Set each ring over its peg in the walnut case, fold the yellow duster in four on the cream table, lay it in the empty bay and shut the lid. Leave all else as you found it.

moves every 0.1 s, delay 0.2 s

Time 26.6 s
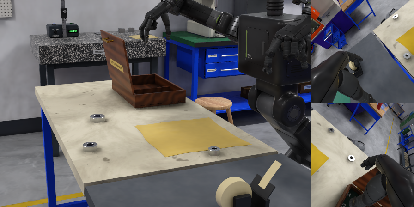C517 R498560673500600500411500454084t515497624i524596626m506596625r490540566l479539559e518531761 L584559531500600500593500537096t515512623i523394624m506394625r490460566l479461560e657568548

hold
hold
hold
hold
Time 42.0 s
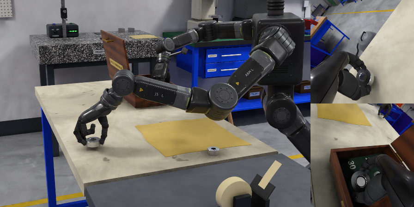C517 R507628715516598494459501409051t515511625i524577625m506578625r490543556l478542551e563568795 L448627574500600500600500496038t515481624i524427626m506428625r490460562l479461556e548596574

R501475501500499501500t500493499i500508500m500508500r500499504l501498502 L529485555501507499500i499515496r500499497l500500498
R500469501500498501500t500495500i500508500l501497503 L529487556501507499500
R495470511501501501500r500498507l500498505e502484503 L528488556501508499500
R484476525502508502500t501500500l500499504 L528488556501508499500r500499499l500499499
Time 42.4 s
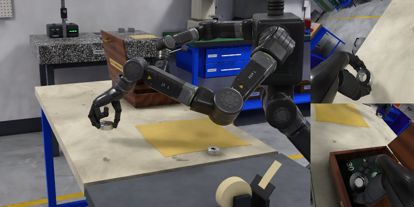C517 R507623716516598492458500409059t515508624i524582625m506583625r490543556l478541551e563566796 L458620594500600501599500488038t515481624i523427626m505428625r490460559l479460553e552599572

R476481538502514504500t500501500r500501503 L528488556501507499500
R472484543502516504500t500501500r500500502l501500502 L528489557501507499500
R472483543503516504500r500500502l501500502 L527489557501507500500r499499499l500499499
R472483543503517504500r500499503 L527489557501507500500
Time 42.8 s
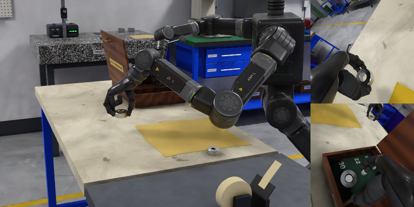C517 R502614723513599493451500413067t515506624i524587625m506587625r490541563l478539557e565561798 L468616615501600502598499479038t515481624i524427625m505428625r490459557l478459552e553603575

R475484539503516504500r500500501l500500502 L527490556500507500500
R478486534503514504500r500499501e504490503 L527490556500506501500
R485490523503509503500 L526490556500506501500
R492494512 L525491556500506502500
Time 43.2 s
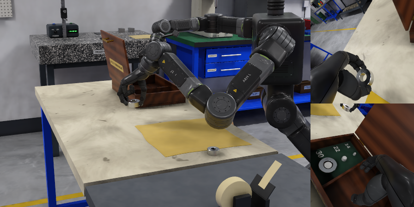C517 R491608739506600494433500425066t515506624i524587625m506587625r490541566l479539559e569559801 L478613636501600502595499470038t515481624i524427625m505428625r490458556l478458551e549606582

L525491556500507502500
R501498500500500500500 L524492557500507502500
L521492558500506502500
R501499499 L518493559500506501500
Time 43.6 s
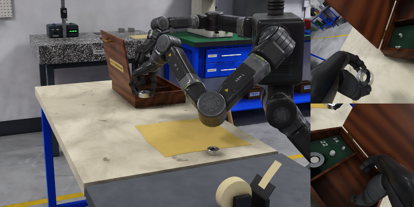C517 R486606746503600496428500431066t515506624i524587625m506587625r490540566l478539560e570556801 L487610658499600501593501463038t515481624i524427625m505428625r490458556l478458551e544608593

R501499499 L513494560500506501500
L507495560500506500500e485491545
L501497560500505499500e481479539
L494498560500504499500e476467533
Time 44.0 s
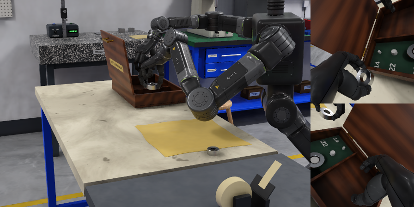C517 R486606746504600496428500431066t515506624i524587625m506587625r490540566l478539560e570556801 L494608680497600501589503455038t515481624i524427625m505428625r490458556l478458551e538608610

L490502553500504499500e478464525
L490507543500503499500e486474523
L493507527500502499500e494487517
L498504512
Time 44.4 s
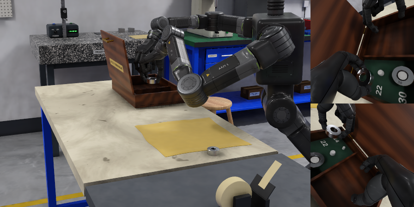C517 R487606746504600496428500431066t515506624i524587625m506587625r490540566l478539560e570557801 L492608703499600500587501450038t515481624i524427625m505428625r490458556l478458551e530598623

hold
hold
hold
hold
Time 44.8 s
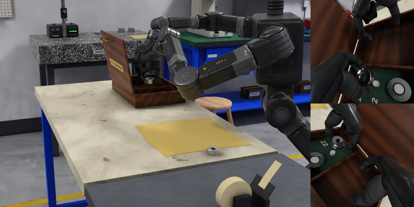C517 R487606746504600496428500431066t515506624i524587625m506587625r490540566l478539560e570556801 L490610710500600499586500448038t515481624i524427625m505428625r490458556l478458551e528594628

L500499499
R501499498
hold
R501498497
hold
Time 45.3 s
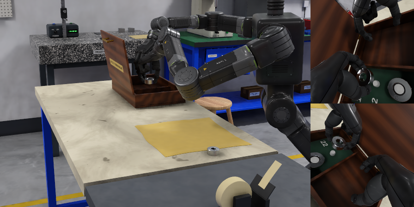C517 R487606746504600496428500431066t515506624i524587625m506587625r490540566l478539560e570556801 L490610710500600500586500448038t515481624i524427625m505428625r490458556l478458551e528594627

hold
hold
L502506498
L503514497
L504521496
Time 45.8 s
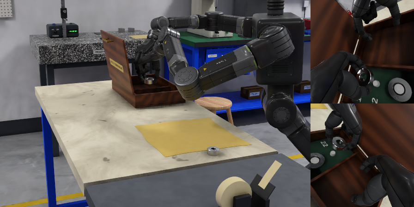C517 R487606745504600496428500431066t515506624i524587625m506587625r490540566l478539560e569556801 L490610710500600500586500448038t515481624i524427625m505428625r490458556l478458551e528594627

L504521497
L503519498
L502516498
L501512498
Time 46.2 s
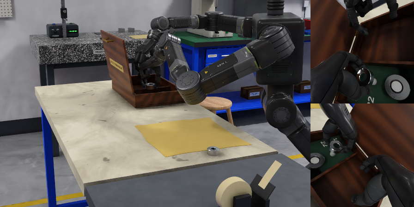C517 R487606745504600496428500431066t515506624i524587625m506587625r490540566l478539560e569556801 L491617710500600500586500448038t515481624i524427625m505428625r490458556l478458551e530598625

L501510498
L501509499
L501509499
L501509499
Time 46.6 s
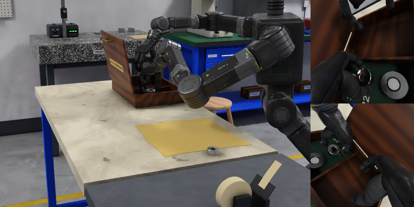C517 R487606745504600496428500431066t515506624i524587625m506587625r490540566l478539560e569556801 L491623709500600500586500448038t515481624i524427625m505428625r490458556l478458551e532601624

L501509499
hold
hold
hold
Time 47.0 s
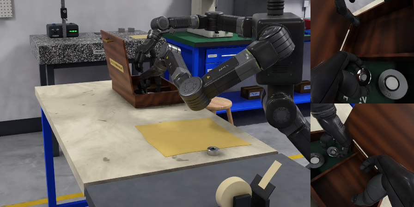C517 R486606745504600496428500431066t515506624i524587625m506587625r490540566l478539560e569556801 L491627709500600500586500448038t515481624i524427625m505428625r490458556l478458551e533603624

L501499499
hold
L502499498
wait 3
R501492492501504501500 L502500498500499500500t501485498i499508499m501508498
R501486486501507501500 L501499498500498500500t500501500i500501500m500501500
R501486486501507501500 L502498498500497500500i500499500m500499500
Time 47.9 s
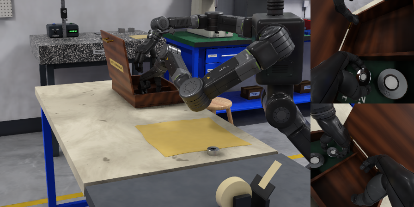C517 R486606745504600496428500431066t515506624i524587625m506587625r490540566l478539560e569556801 L491628709500600500586500448038t515481624i524427625m505428625r490458556l478458551e533604624

L501497498t500501500i500499500m499499500
R501498498 L501490499t500502500i500498500m500499500
L501481499500501500500t500503500i500498500m500498500
L501472499500502500500t500507500i499493500m500492500r500500503l500501503
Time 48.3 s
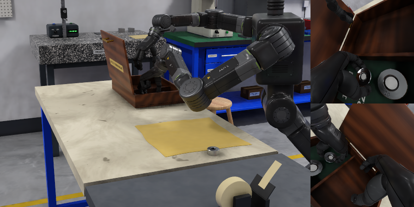C517 R486602742502600497423500437066t515506624i524587625m506587625r490540566l478539560e569554800 L491628709500600500587500451042t515482624i525424626m505425626r490458556l478458551e534604624

L502469496500502500500t500505500i499494500m501493500r500501504
L504469483500500500500i499496500r500502508l501502506e492487489
L507471468500497500500l501501503
L510474457500495500500l500500503
